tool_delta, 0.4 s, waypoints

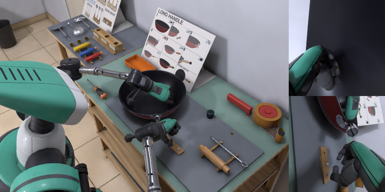R 45 901 704, 47 88 -2, 15 -6 99, 8, tips 18 31 106, 18 63 108, 6 43 74, -10 40 66, -22 39 59. L 33 937 961, 30 85 44, -83 1 55, 0, tips 17 -36 106, 19 -55 108, 6 -43 74, -10 -41 66, -21 -39 60. Base. Camera 952, -5 68 73, 100 8 0

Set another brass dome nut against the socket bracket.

R500500500t500500500i500500500m500500500r500500500l500500500 L501500501500500500501t500498499i501504498m500500498r500500498l500500498 B500500500
